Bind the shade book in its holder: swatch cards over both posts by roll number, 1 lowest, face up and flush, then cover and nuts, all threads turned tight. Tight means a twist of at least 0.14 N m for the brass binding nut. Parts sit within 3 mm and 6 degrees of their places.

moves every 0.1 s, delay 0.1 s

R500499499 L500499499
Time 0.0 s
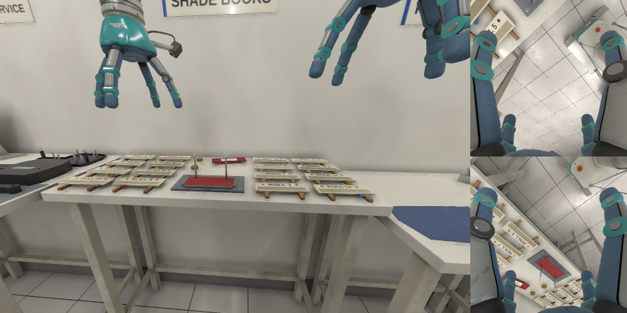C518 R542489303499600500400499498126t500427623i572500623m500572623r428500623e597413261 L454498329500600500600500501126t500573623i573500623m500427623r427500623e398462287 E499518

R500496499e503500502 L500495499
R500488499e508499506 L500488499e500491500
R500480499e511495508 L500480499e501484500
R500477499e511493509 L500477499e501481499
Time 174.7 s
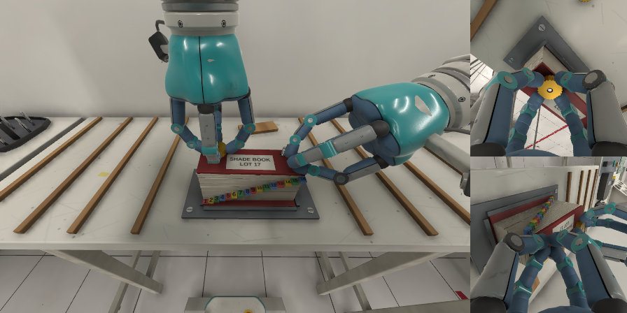C543 R520535286418557502461442571005t500492622i509500623m500510622r494500621e627471272 L493534292500600500510500600021t500518622i516500621m500483621r482500622e421482296 E500543

L500499498500556499500
L500498498500556500500
L500499498500556500500
L500499498500556500500
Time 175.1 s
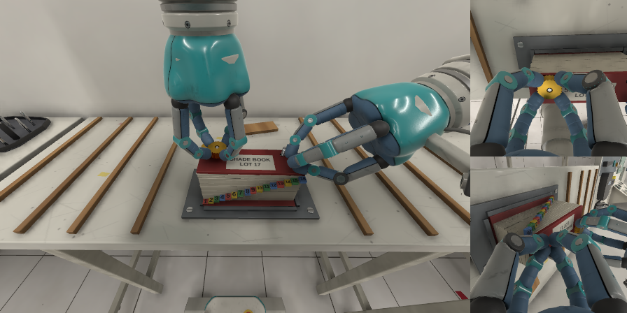C543 R520535286418557502461442571005t500492622i509500623m500510622r494500621e627471272 L493534292500600500580500559021t500518622i517500621m500483621r482500622e420478297 E500543

L500499498500556500500
L500499498500556500500
L500499498500556500500
L500499498500557500500
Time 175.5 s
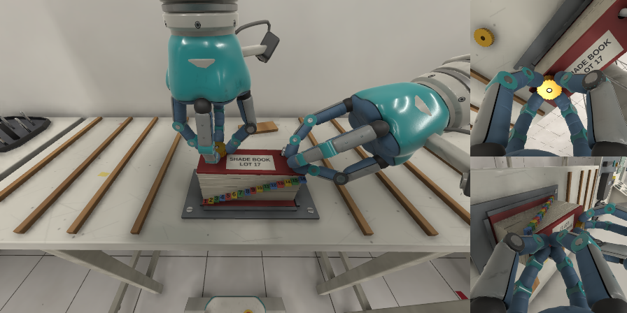C543 R520535287418557502461442571005t500492622i509500623m500510622r494500621e627471272 L493534292500600500598500481021t500518622i517500621m500483621r482500622e421475298 E500543

L500499498500556500500i488501494r513501494
L499499498500556500500
L499499498500556500500
L500499498500556501500
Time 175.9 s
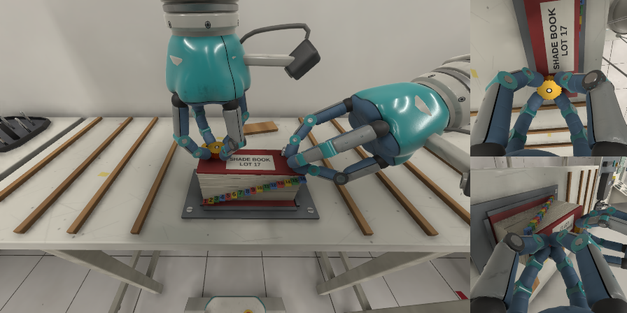C543 R520535287418557502461442571005t500492622i509500623m500510622r494500621e627471272 L493534292501600500551500414021t500518622i517500621m500483621r482500622e421472298 E500543

L500499498500556501500
L499499498500556500500
L499499499500556500500
L499499499500556500500
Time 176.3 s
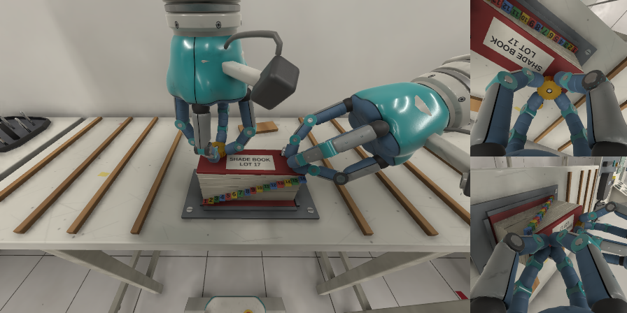C543 R520535287418557502461442571005t500492622i509500623m500510622r494500621e627471272 L493534292500600500471500404021t500517622i516500621m500483621r482500622e422470298 E500543

L500499499500555500500t500493497i490501495m501510496r512501495
L500499499500556500500t500496498i493501497m501507497r509501496
L500499499501554500500i493501497r509501496
L500499499501537500500t500495498i493501497r510501496
